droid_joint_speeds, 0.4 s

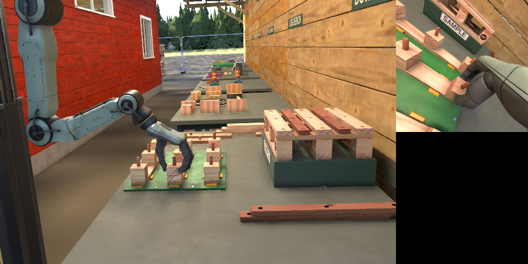R joints 18 -12 124 5 -75 -8, 475 -91 70, 1 0 -100, 99 -17 1, 43, tips 19 26 149, 26 89 150, 5 89 150, -16 81 146. Torso joints 717. Base. Camera 452 -1289 459, 9 97 -22, 99 -10 -5

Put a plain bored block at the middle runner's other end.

[0.00, 0.00, 0.05, 0.00, -0.05, 0.00, 0.73, -0.007, -0.085, 0.025, 0.000, 0.058, 0.014, -0.002, 0.035, 0.009, 0.000, 0.000, 0.000, 0.000, 0.000, 0.000, 0.000]
